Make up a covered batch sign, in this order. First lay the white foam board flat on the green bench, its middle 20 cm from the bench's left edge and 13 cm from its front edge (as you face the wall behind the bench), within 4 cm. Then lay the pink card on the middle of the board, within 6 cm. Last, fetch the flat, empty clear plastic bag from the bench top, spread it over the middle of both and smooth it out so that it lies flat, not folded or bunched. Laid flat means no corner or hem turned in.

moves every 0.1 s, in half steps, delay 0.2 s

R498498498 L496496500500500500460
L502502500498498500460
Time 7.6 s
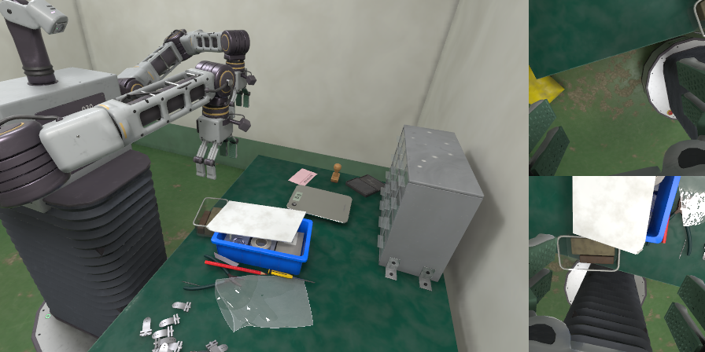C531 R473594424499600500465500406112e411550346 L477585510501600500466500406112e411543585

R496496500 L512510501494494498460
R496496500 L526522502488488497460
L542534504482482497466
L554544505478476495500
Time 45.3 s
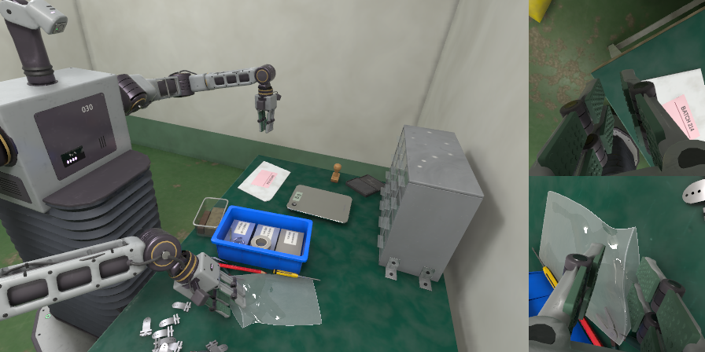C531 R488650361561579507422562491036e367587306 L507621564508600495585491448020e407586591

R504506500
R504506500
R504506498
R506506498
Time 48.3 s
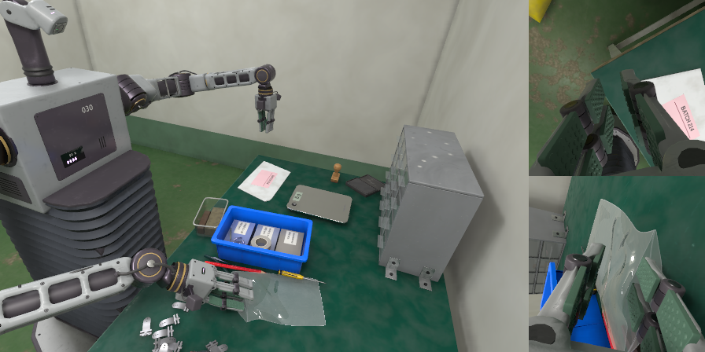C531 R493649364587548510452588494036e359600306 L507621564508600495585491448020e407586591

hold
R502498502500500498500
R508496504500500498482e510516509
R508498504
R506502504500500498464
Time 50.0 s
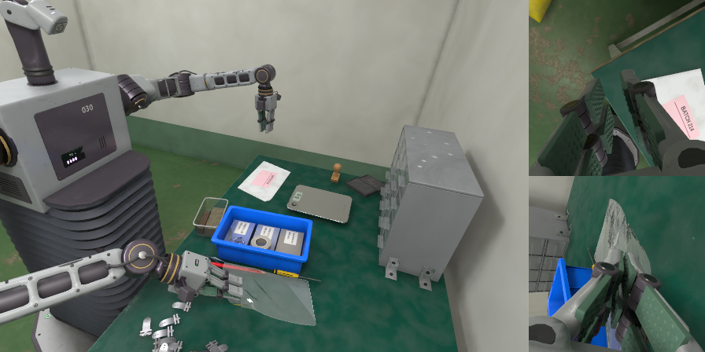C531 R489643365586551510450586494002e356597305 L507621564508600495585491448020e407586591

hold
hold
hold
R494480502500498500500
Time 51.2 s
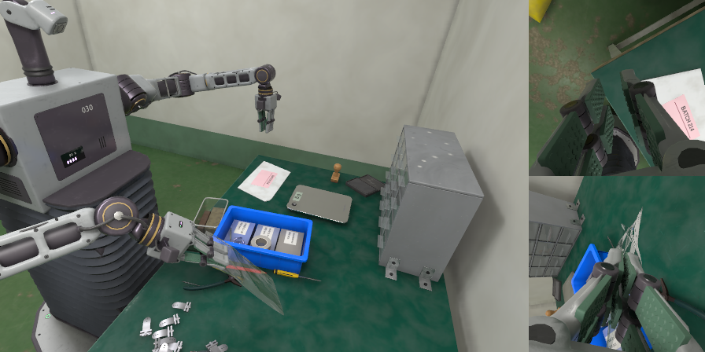C531 R480617367580558514443581489002e351583301 L507621564508600495585491448020e407586591

R505402552500486502500e548468509
R508410561500484502500e557474513
R510414565500484500500e559472517 Le502494500
R510436575500482498500e563480522
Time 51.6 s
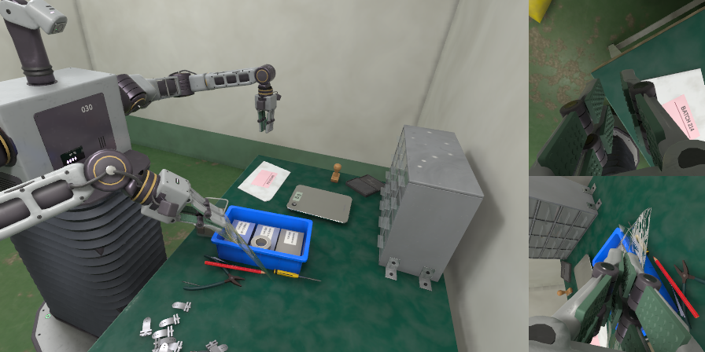C531 R479596375576562521441579483002e357575302 L507621564508600495585491448020e407586591

R509460587502480498500e563486524
R508480599502476498500
R506494605502474498500
R506502609502474498500
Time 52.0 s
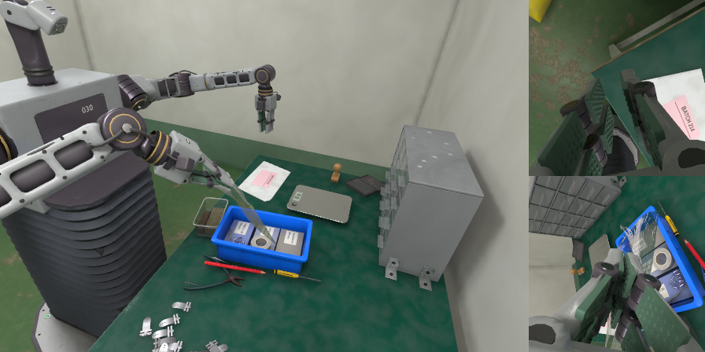C531 R482583391572561531444579476002e369571306 L507621564508600495585491448020e407586591

R506502609502474496500
R506502609500474496500e568502544
R506504609502474496500e567504548
R508506607502474498500e567506554
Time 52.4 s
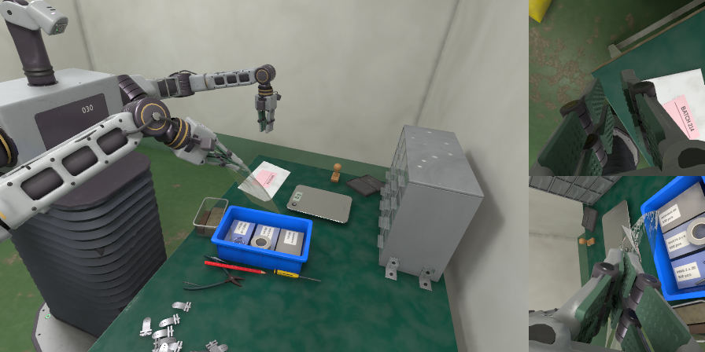C531 R484583414566560545450580466002e384571313 L507621564508600495585491448020e407586591

R512508607502476498500e565506556
R518524601502480498500e564518562
R524526602504482496500e562518568
R526530600502484496500
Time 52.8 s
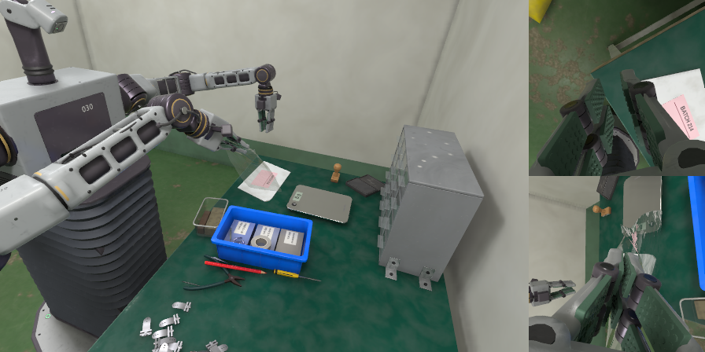C531 R487585437557559557458581458002e398572324 L507621564508600495585491448020e407586591

R526532598502484498500
R526532596504484498500
R526534596504484496500e545522581
R526532596502486496500
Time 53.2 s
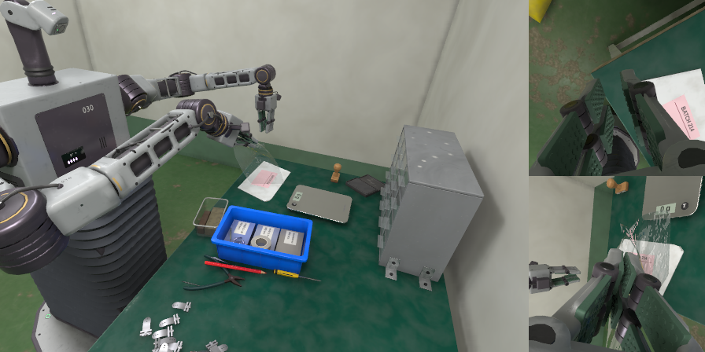C531 R493591459550558565464582455002e410576339 L507621564508600495585491448020e407586591

R528532598502486496500
R528534598504484498500
R528534596504484498500
R528532596502486496500e522524607
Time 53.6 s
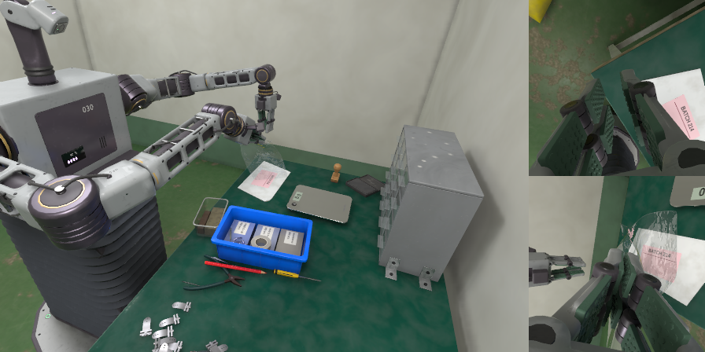C531 R500600483542555572472583452002e420582362 L507621564508600495585491448020e407586591

R527534592502486496500e514518607
R520542573502488498500e506524595
R513552547500492500500e500528572
R503562512496496500500e496530536
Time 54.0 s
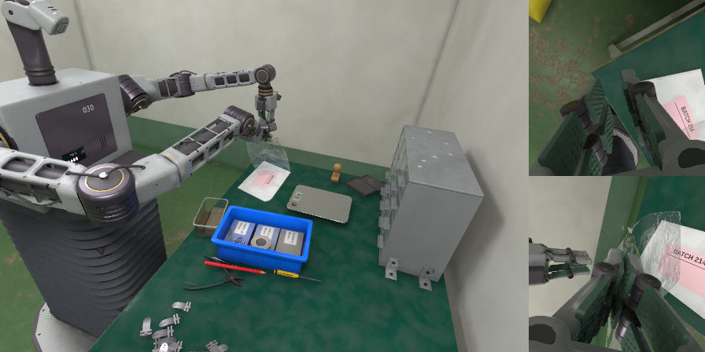C531 R506606501534554577478584451002e423586378 L507621564508600495585491448020e407586591

R495570490494500500500
R491576475494502500500
R489576475494500502500
R490572473494500502500
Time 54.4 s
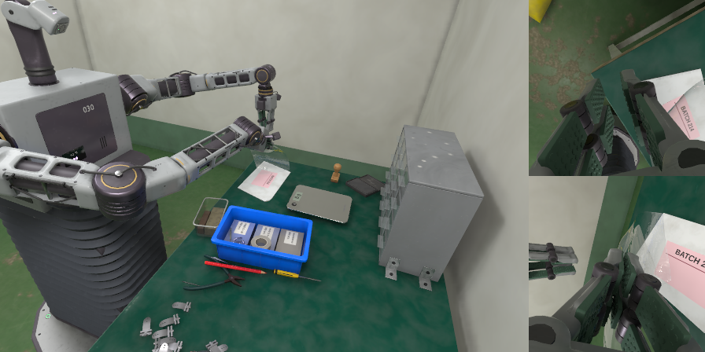C531 R507619507531556577479583448002e423592386 L507621564508600495585491448020e407586591

R488564473494500504500
R486558469492500504500e497514490
R486556469490500503500
R486550469490500503500
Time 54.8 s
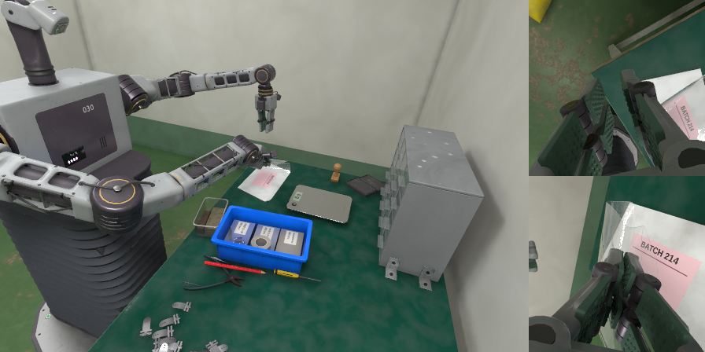C531 R505635502530559575478581445002e421599383 L507621564508600495585491448020e407586591

R486548471490500503500
R489534479
R493520486496500502500
R494508492
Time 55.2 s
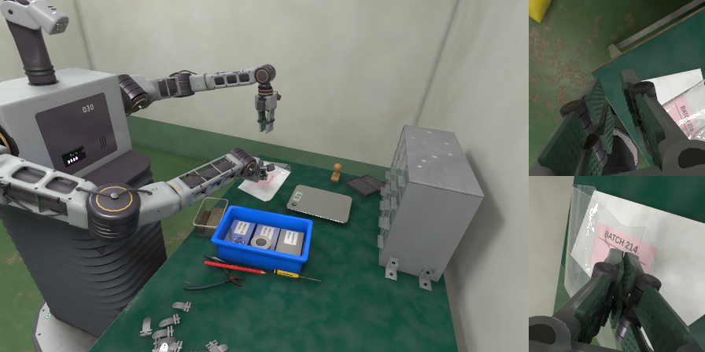C531 R503647496528565570476576440002e420601379 L507621564508600495585491448020e407586591

hold
hold
hold
hold
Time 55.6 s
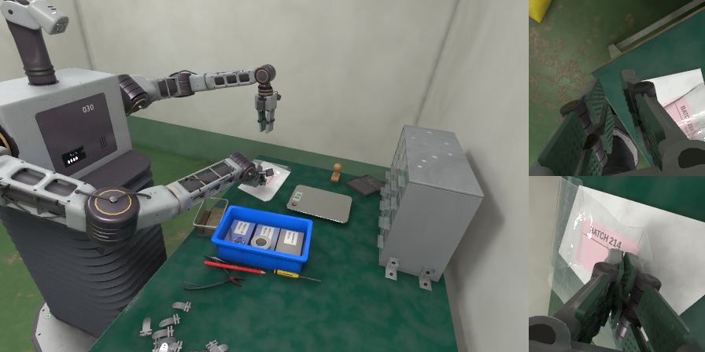C531 R502650494528567569475575438002e420602378 L507621564508600495585491448020e407586591

R498496498500500500515
hold
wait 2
R496498498498500500508
R494498496496500500500
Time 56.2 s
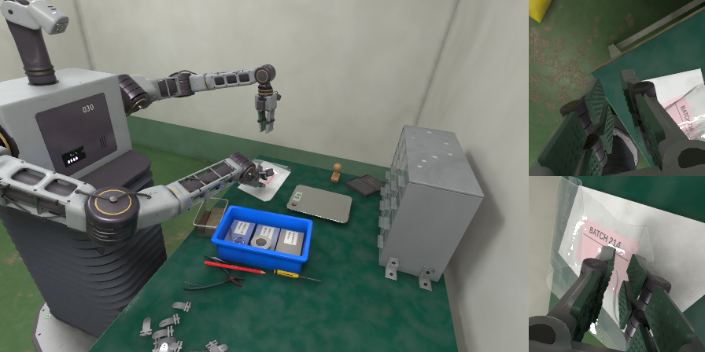C531 R502650494528567569475575438017e420602378 L507621564508600495585491448020e407586591

R493496490494500502500
R489496477490500505500
R486494471484500507500
R488494473484500505500
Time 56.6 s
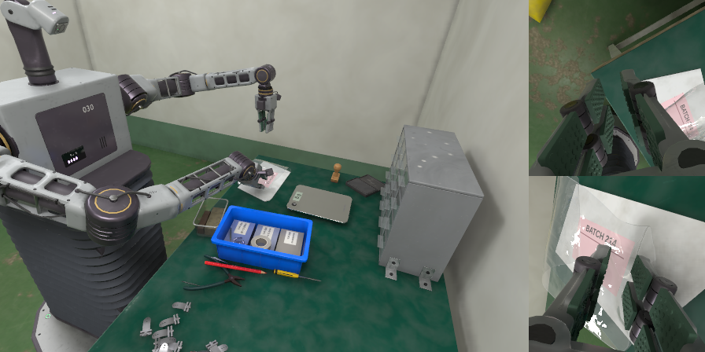C531 R502650493527568568475573436025e420601378 L507621564508600495585491448020e407586591

R491494479488500503500
R493496488
hold
hold
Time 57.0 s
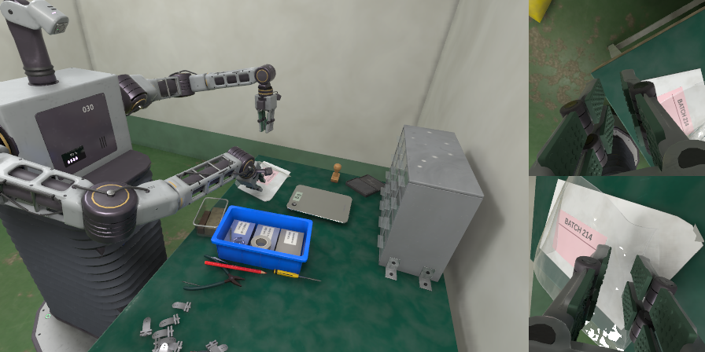C531 R500650488525576560472565429025e421597376 L507621564508600495585491448020e407586591

hold
R498496500
hold
hold
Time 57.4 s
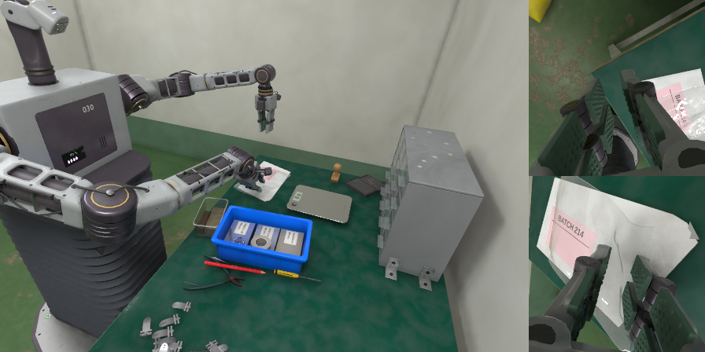C531 R499650487524576560472564429025e421597376 L507621564508600495585491448020e407586591

hold
L499502490498498502540
L503508480496496504540
L508520464492494508540
L511530451489494509534
L513534443487492511500
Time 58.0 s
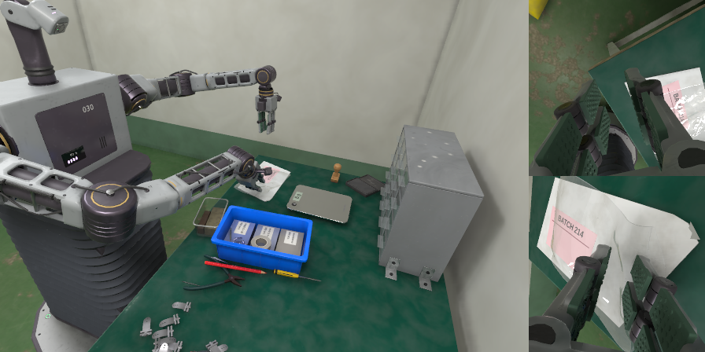C531 R499650487524576560472564429025e421597376 L508622562506600494585491449037e408585591

L514536439485490511500
L514538439483490511500
L514538439483490511500
L515536441485490511500
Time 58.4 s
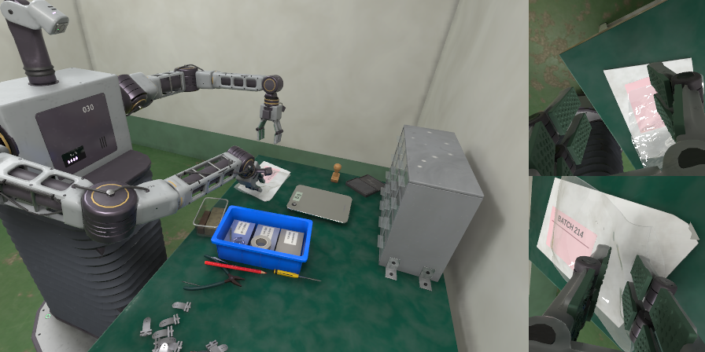C531 R499650487524576560472564429025e421597376 L511630551498599485589495454071e415577589

L513532445487490509500
L508524458490494507500
L504514472492496504500
L501504486
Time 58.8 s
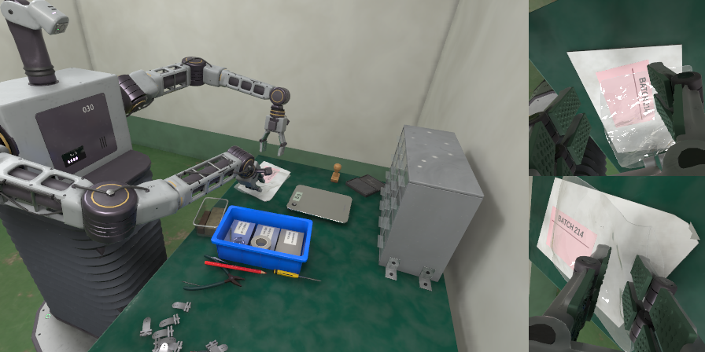C531 R499650487524576560472564429025e421596376 L515638539491596475592498461071e424568585

L498498496498498500500
hold
hold
hold
